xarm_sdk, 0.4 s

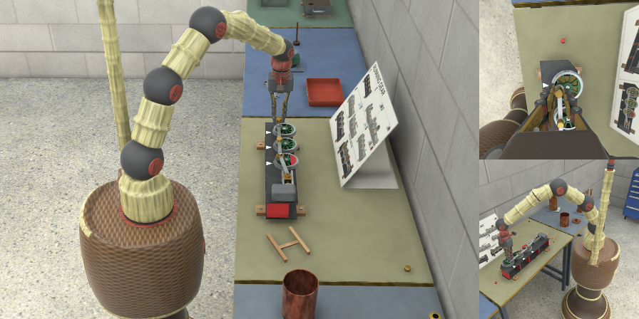R 533 431 160, 0 1 -100, 99 -16 -1, 18. Base. Camera 135 -1421 1345, 11 80 -59, 99 -14 -1
arm.set_servo_cartesian([533.0, 430.5, 160.3, -179.7, -0.6, 80.6])
arm.set_gripper_position(115)
base.move(0.0, 0.0, 0.0)

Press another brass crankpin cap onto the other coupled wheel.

arm.set_servo_cartesian([532.8, 429.9, 156.1, -179.6, -0.5, 80.7])
arm.set_gripper_position(51)
base.move(0.0, -0.1, 0.0)
